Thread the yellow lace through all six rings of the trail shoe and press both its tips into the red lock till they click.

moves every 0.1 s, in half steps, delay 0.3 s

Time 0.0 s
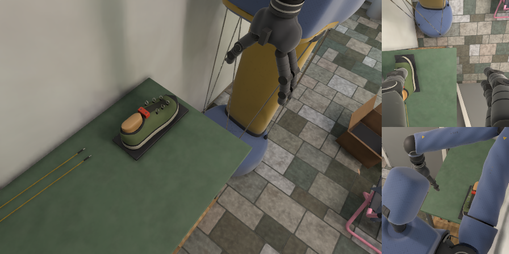C558 R549611360500600500570500429152t500408677i515590678m485590678e454495401

R504498500
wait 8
R504504500t500501500i500499500m500499500
R504528500t500509500i500491500m500491500e510486498
R504548500t500512500i500488500m500488500e514488494
R502536500t500511500i500489500m500489500e508502494
Rt500508499i500490499m500490499
Rt500506499i500489499m500489499
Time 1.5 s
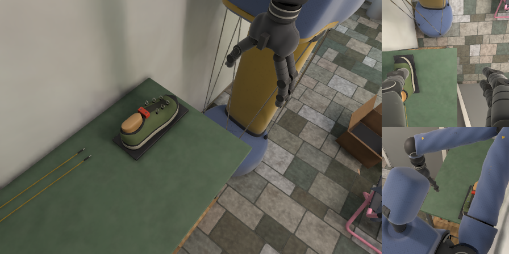C558 R549615360500600500570501429148t500414677i515584679m485584679e455494400

Rt500506500i500489500m500489500
Rt500506500i500488500m500488500
R504498500t500508500i500488500m500488500
R506498500t500508500i500488500m500488500
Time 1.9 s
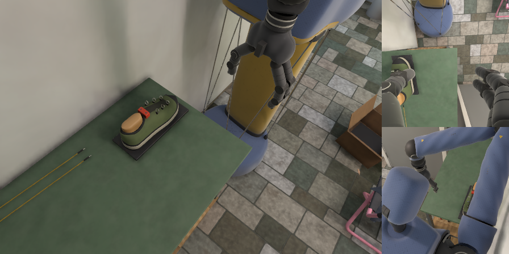C558 R549618360500600500570500429122t500425676i515570678m485570678e457494399

R508496500t500508500i500488500m500488500
Rt500509500i500488498m500488498
Rt500509500i500488494m500488494
Rt500510500i500488488m500488488
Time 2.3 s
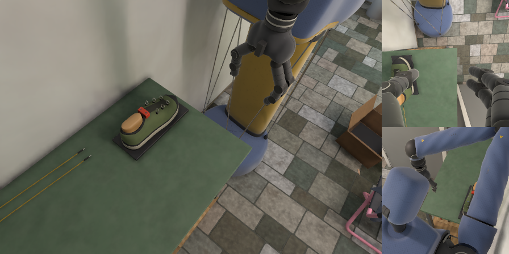C558 R549618360500600500570500429100t500434677i515556678m485556678e457494399

Rt500510500i500487484m500487484
Rt500510499i500489488m500489488
Rt500512491i500490494m500490494
Rt500512486i500491498m500491498 B500504499
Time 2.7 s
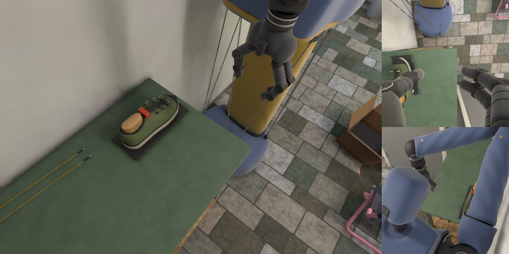C558 R549618360500600500570500429072t500445677i515539669m485539669e457494399

Rt500512484i500487500m500487500 B499512496
Rt500511490i500488500m500488500 B497521492
R508500496t500508495i500495500m500495500 B496530489
Rt500507499i500496500m500496500 B496538487
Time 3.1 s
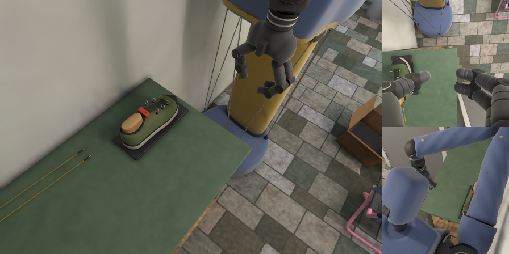C558 R550618360500600500570500429044t500460666i515527660m485527660e457494399

Rt500505500 B495547484
Rt500505500 B494553482
Rt500507500 B494559479
Rt500507500 B493563478
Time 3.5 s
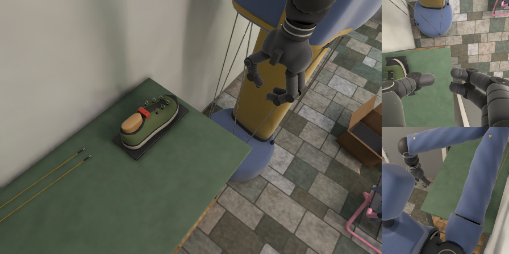C558 R558618352500600500567500426025t500471659i515518660m485518660e466494395

Rt500506500 B493567477
Rt500502500 B493568477
Rt500502499i500497499m500497499 B493569476
Rt500502500i500499500m500499500 B493567477
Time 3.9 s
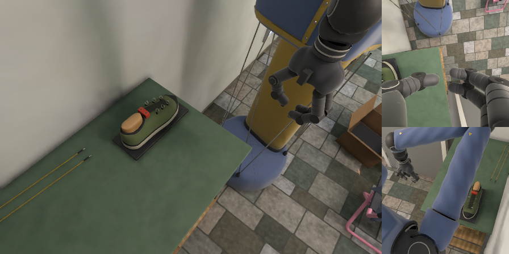C558 R570618337500600500562500422016t500478659i515517660m485517660e480494387

Rt500503499i500498499m500498499 B493564478
Rt500502500i500501500m500501500 B494559480
B494554482
B495547484
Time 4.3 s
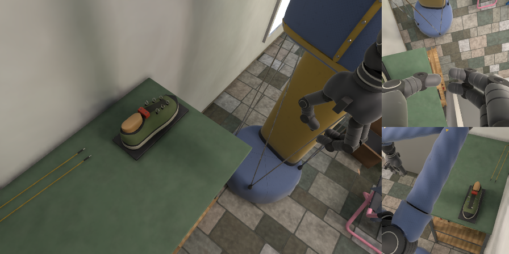C558 R584618320500600500557500418012t500481659i515515660m485515660e497494376

B496540486
B497531489
B497522492
B498512496
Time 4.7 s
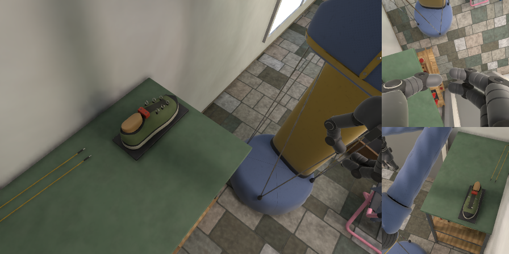C558 R593618306500600500552500415011t500482658i515516660m485516660e510494366

B500505497
B504507494
B508515487
B511524478
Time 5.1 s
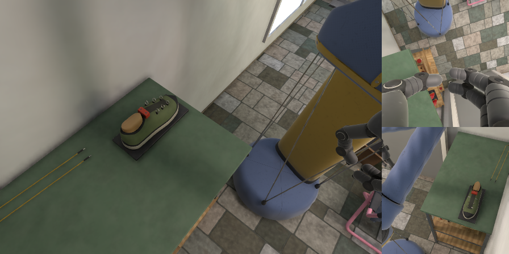C558 R596618301500600500551501414011t500482658i515516660m485516660e516494362

B515533471
B519540465
B522546459
B525552454
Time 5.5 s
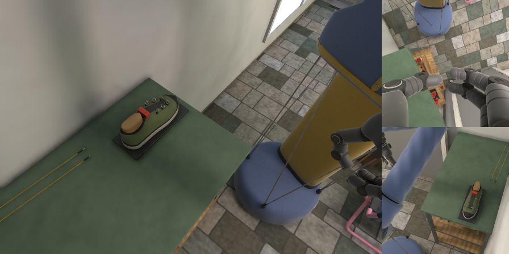C558 R592618297500600500546500411011t500482658i515516660m485516660e515494361

B528556450
B529559448
B530561446
B531561445
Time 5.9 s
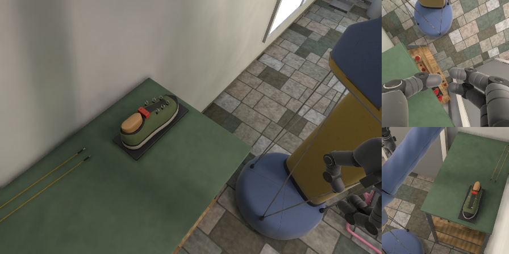C558 R581618283500600500534500406011t500482658i515516660m485516660e513494357

B530560447
B529558449
B527555452
B524551455
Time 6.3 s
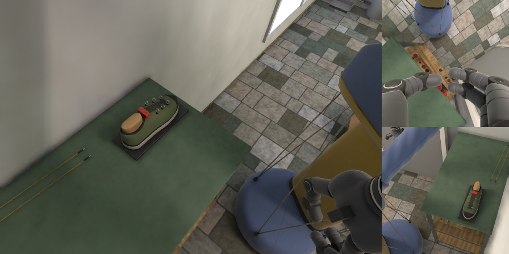C558 R564618269500600500518500402011t500482658i515516660m485516660e510494354

B521544461
B518537467
B514530474
B510522481
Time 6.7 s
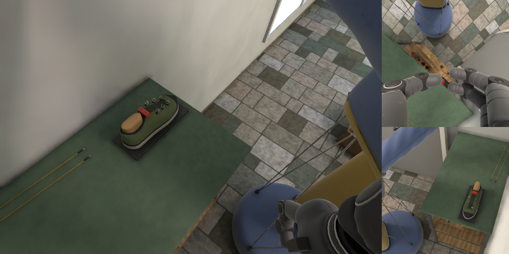C558 R548618258500600500504500400011t500482658i515516660m485516660e506494350

B506513488
hold
hold
hold
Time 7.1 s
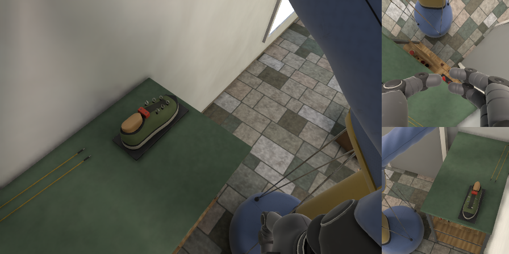C558 R539618254500600500497500400011t500482658i515516660m485516660e504494349

hold
hold
hold
hold
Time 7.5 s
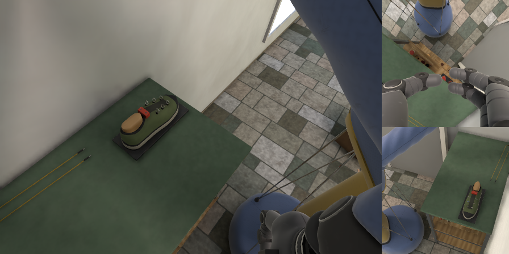C558 R539618255500600500497500400011t500482658i515516660m485516660e504494349

hold
R477510529
R450524560500498500500
R438530576
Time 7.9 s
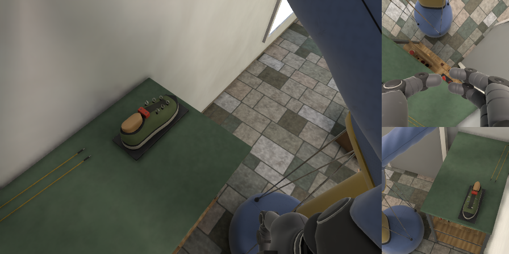C558 R539618255500600500497500400011t500482658i515516660m485516660e504494349

R438528574500498500500e495520588
R440528572e499516584
R442528568500498502500e501520582
R442528568e503522580
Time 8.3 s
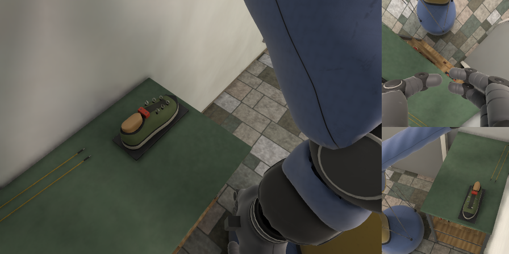C558 R528623268501600500498500400011t500483658i515516660m485516660e502498362

R440528570
R440528570502498502500
R440528572
R440528570e512520570
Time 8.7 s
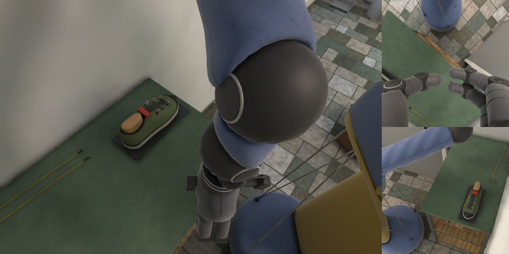C558 R515630284500600500499500400011t500483658i515516660m485516660e502502380

R440528570500498502500e516516569
R440526568
R442526570500498500500
R442528570
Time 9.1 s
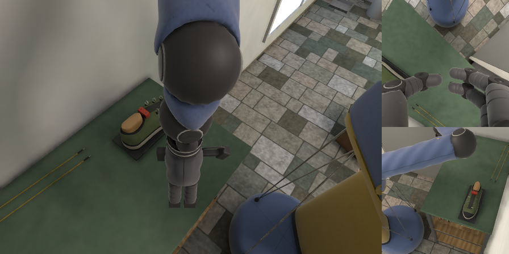C558 R501637300500600500500500400011t500483658i515516660m485516660e505506396

R446526566502498502500
R467514539e509506528
R490502510
hold
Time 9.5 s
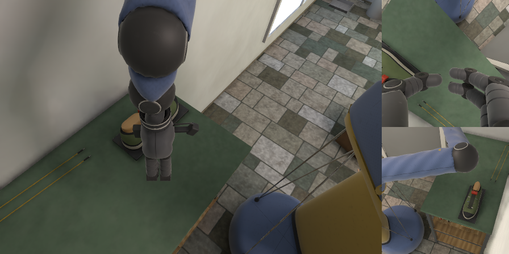C558 R488644316501600500502500400011t500483658i515516660m485516660e508511410

hold
R472512503
R442528510500498500500
R430536512
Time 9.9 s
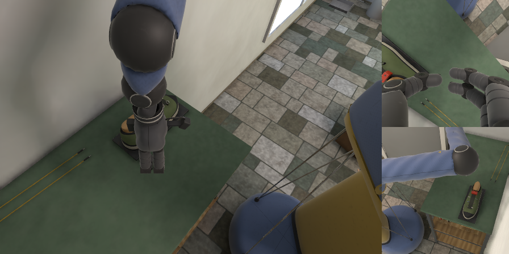C558 R485645320500600500502500400011t500483658i515516660m485516660e509512413

R428536512e488526490
R428538512500498502500e488526488
R426538512e487530484
R424542514500498502500e485536480
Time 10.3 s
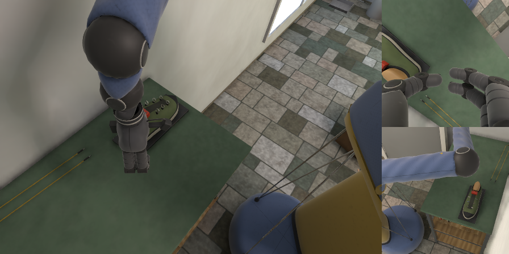C558 R472652322501600500503500400011t500483658i515516660m485516660e508516412

R421544516e485538480
R419548517500498502500e485540478
R417550517e483544471
R417550519500498504500e483548469
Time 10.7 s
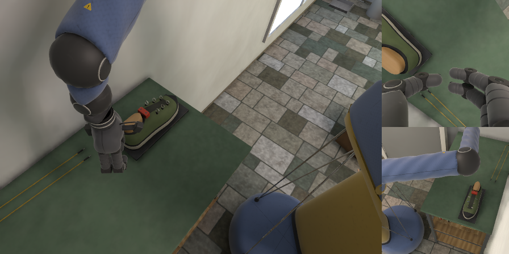C558 R455661326501600500505500400011t500483658i515516660m485516660e504522408

R421548520e483548465
R425544520e483542459
R429542518
R437540516
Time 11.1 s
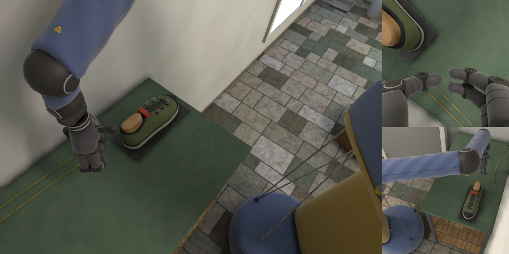C558 R437673331501600500506500400011t500483658i515516660m485516660e501531402

R450542514
R462542511e491558476
R472542509e495564482
R484538507e494556486
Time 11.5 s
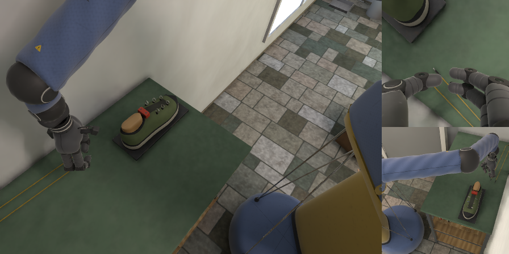C558 R422682335501600500506500400011t500483658i515516660m485516660e498539393

R492528502
R498514500
R500500498
hold
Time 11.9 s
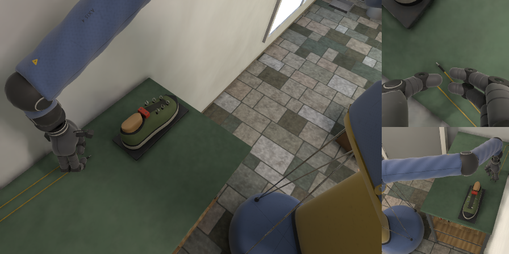C558 R416692338501600500506500400011t500483658i515516660m485516660e496550390

hold
R498506500
R496516502
R498520502
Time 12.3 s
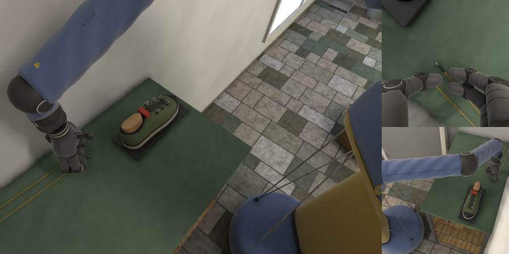C558 R416693337500600500506500400011t500483658i515516660m485516660e496552389

R498516500500498500500
R500512500
R502512498
R502512498
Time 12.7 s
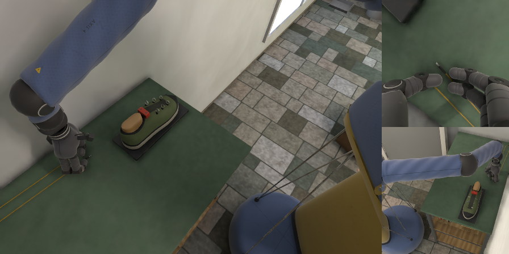C558 R415697338500600500507500400011t500483658i515516660m485516660e496555388

R502510498
R502506500
R502506500
Rt500504500i500495500m500496501
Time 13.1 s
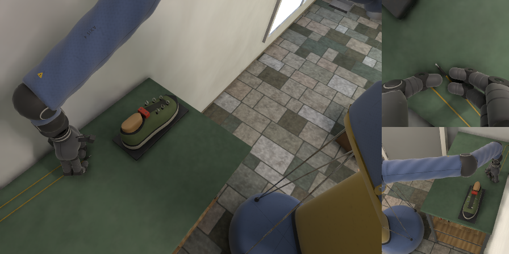C558 R414700338500600500507500400011t500483658i515516660m485516659e496557387

hold
Rt500504500
Rt500503500i500496500m500496501
Rt500503501i500496501
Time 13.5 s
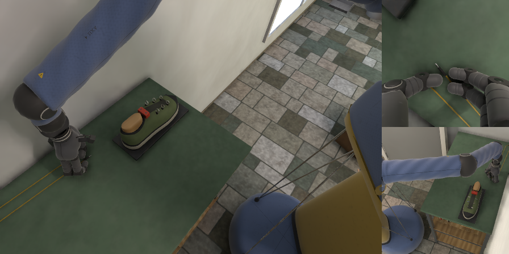C558 R414700338500600500507500400007t500484658i515514660m485514659e496557387

Rt500503501i500496501m500497502
Rt500503501i500496501m500497502
Rt500504500i500495500m500496501
Rt500504500i500495500m500496501
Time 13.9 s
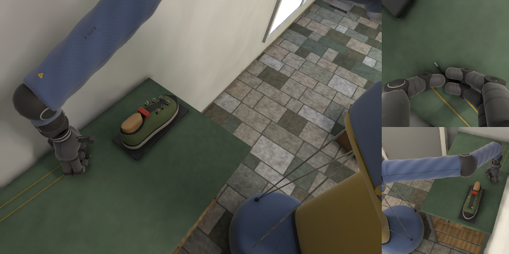C558 R414700338500600500507500400000t500489658i515509660m485510659e496557387

Rt500504500m500496501
Rt500504500i500499500m500496501
Rt500501499i500498499m500499500
Rt500503498i500496498m500499499
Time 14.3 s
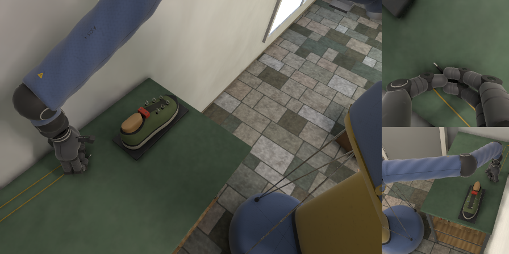C558 R414700338500600500507500400000t500492658i515506660m485506659e496557387

hold
hold
hold
hold
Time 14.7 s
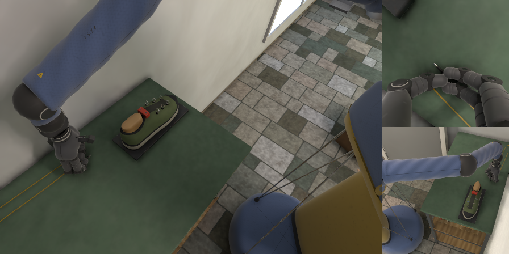C558 R414700338500600500507500400000t500493658i515506660m485504659e496557386

hold
Rt500501499i500497499m500500501
Rt500497500i500502500m500505501
Rt500492500i500507500m500509501
Rt500491501i500509501m500511502
Rt500491501i500510501m500511502
Rt500493502i500509502m500510503
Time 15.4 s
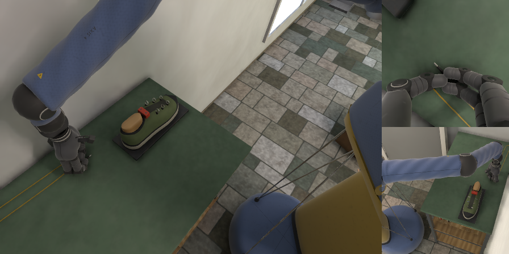C558 R414700338500600500507500400000t500492658i515506659m485505658e496558386

Rt500494502i500507502m500509503
Ri500506502
R504502498m500506504
R506498498t500497502
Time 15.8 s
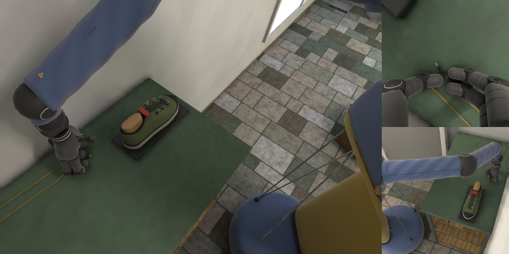C558 R414700338500600500507500400008t500484657i515515659m485514658e496557387

R506498500t500502500i500499500m500501501
Rt500507497i500495498m500497499
R506502500t500510495i500491496m500494497
R506504500t500509496m500494498
